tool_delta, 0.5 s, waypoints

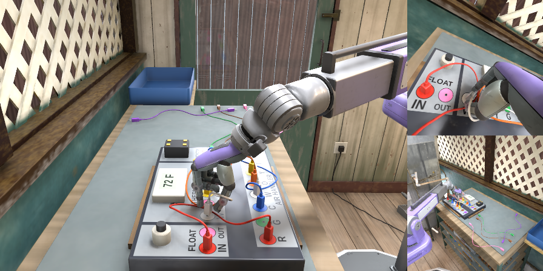R 10 384 547, -5 99 -14, -94 0 34, 7, tips 17 29 122, 15 64 122, 6 36 87, -9 31 78, -18 32 70. Base. Camera 467, 0 40 92, 100 0 0

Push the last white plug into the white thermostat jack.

R500500501500500498493t499509500i500499500m500499499r500500499l500500500 B500500500
